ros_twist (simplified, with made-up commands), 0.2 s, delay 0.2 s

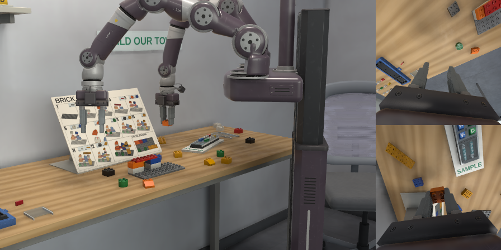R 426 -241 905, 0 -1 -100, -92 40 -1, 30. L 544 294 975, -3 17 -99, -98 -20 -1, 47. Base. Camera -12 1624 1261, 18 -96 -19, -98 -18 -1

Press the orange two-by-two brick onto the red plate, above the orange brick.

right_twist: {linear: {x: 0.015, y: 0.234, z: -0.002}, angular: {x: 0.04, y: 0.02, z: -0.15}}
right_gripper: {position: 0.000}
left_twist: {linear: {x: 0.000, y: 0.000, z: 0.000}, angular: {x: -0.01, y: 0.01, z: 0.01}}
left_gripper: {position: 0.047}
cmd_vel: {linear: {x: 0.000, y: 0.000}, angular: {z: 0.00}}
